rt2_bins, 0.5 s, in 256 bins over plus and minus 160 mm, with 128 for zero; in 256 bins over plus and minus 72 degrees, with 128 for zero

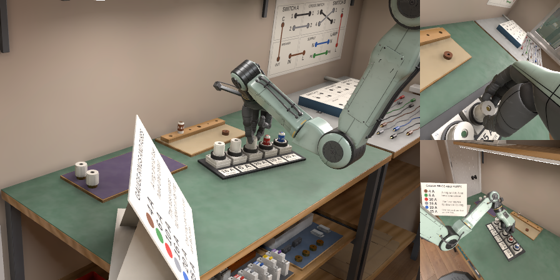R 535 -192 84, 0 0 -100, -3 -100 0, 24, tips 11 34 147, 32 75 149, 8 78 151, -13 49 71. Base. Camera -129 1282 723, 45 -81 -38, -86 -51 8

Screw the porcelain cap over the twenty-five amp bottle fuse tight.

0 128 128 128 128 128 128 166 130 119 129 128 137 129 128 137 128 128 128 131 128 128 128
